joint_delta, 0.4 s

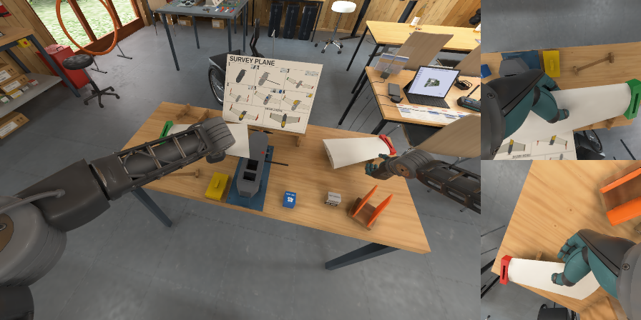R joints 31 88 -56 84 67 -39 -137, 503 -720 108, 79 -51 -35, -30 19 -94, 37, tips 15 21 124, 21 73 125, 4 73 125, -12 74 122. L joints 101 3 -110 70 74 -65 -104, 687 -41 251, 94 1 -35, 35 1 94, 18, tips 16 -29 124, 21 -63 125, 4 -63 125, -12 -64 121. Torso joints 428. Base. Head -17 52. Camera 231 -22 724, 58 -18 -79, -29 -96 0

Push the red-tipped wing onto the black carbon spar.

R492424495409477526480501t500500500i500500500m500500500r500500500 L500500500500500500500486t500480494i500511496m500506497r500501500 B500500500
